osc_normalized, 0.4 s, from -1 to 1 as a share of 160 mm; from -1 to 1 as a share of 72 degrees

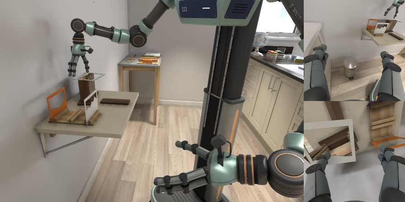R 543 -416 192, 8 7 -99, 66 75 11, 120, tips 0 -69 146, 12 68 147, -12 68 148. L 428 362 146, 62 -74 -26, -75 -65 5, 126, tips 0 75 145, 12 -74 147, -12 -74 147. Base. Camera 641 666 469, -41 -82 -40, -90 44 3

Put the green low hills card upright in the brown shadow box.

[-0.299, 0.151, 0.042, -0.088, -0.162, -0.170, -0.44, 0.000, 0.042, 0.002, 0.000, -0.080, 0.001, 0.000, -0.074, 0.002, -0.002, -0.001, 0.001, 0.000, 0.000, 0.000, -1.00, 0.000, 0.000, 0.000, 0.000, 0.000, 0.000, 0.000, 0.000, 0.000, 0.000, 0.000, 0.000]
